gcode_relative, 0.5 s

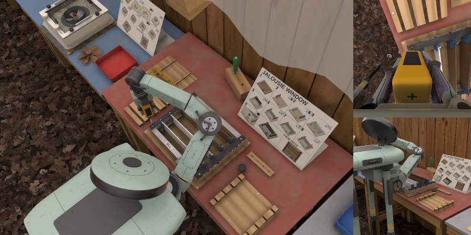R 410 379 210, 0 -1 -100, 96 -29 0, 41. Base. Camera 97 -486 1520, 25 47 -85, 77 -63 -12

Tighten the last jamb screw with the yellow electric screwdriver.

G91 G1 X30.1 Y-14.2 Z45.9 A0.0 B0.0 C0.0 S31.7
